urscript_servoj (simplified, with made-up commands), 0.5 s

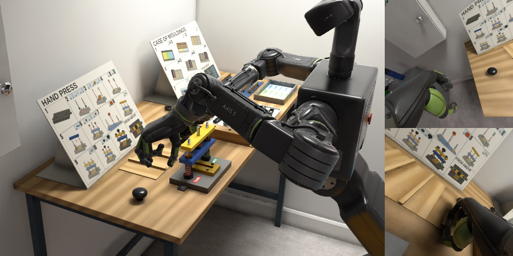R joints 83 32 -101 104 42 -71 86, 520 -87 0, 0 0 -100, 100 -2 0, 13, tips 17 27 106, 17 67 108, 6 44 74, -10 40 66, -21 39 59. L joints 45 110 -25 129 86 -73 52, 348 418 235, 1 0 -100, -94 -34 -1, 36, tips 14 -21 124, 24 -72 125, 6 -72 126, -10 -40 66, -21 -39 60. Torso joints 343. Base. Camera -162 1338 828, 38 -82 -43, -90 -43 2
right: servoj([1.4470, 0.5582, -1.7635, 1.8206, 0.7344, -1.2346, 1.5047])
right: rq_move(220)
right: set_thumb([0.017, 0.027, 0.106])
right: set_index([0.017, 0.067, 0.108])
right: set_middle([0.006, 0.044, 0.074])
right: set_ring([-0.010, 0.040, 0.066])
right: set_little([-0.021, 0.039, 0.059])
left: servoj([0.7888, 1.9211, -0.4378, 2.2573, 1.5037, -1.2718, 0.9022])
left: rq_move(160)
left: set_thumb([0.014, -0.021, 0.124])
left: set_index([0.024, -0.072, 0.125])
left: set_middle([0.006, -0.072, 0.126])
left: set_ring([-0.010, -0.040, 0.066])
left: set_little([-0.021, -0.039, 0.060])
set_torso([0.343])
set_base([0.000, 0.000, 0.0000])

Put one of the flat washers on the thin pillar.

right: servoj([1.4458, 0.5554, -1.7637, 1.8191, 0.7344, -1.2358, 1.5058])
right: rq_move(243)
right: set_thumb([0.017, 0.030, 0.106])
right: set_index([0.018, 0.059, 0.107])
right: set_middle([0.006, 0.044, 0.075])
right: set_ring([-0.010, 0.040, 0.067])
left: rq_move(161)
left: set_thumb([0.015, -0.021, 0.124])
set_base([0.000, 0.000, -0.0001])
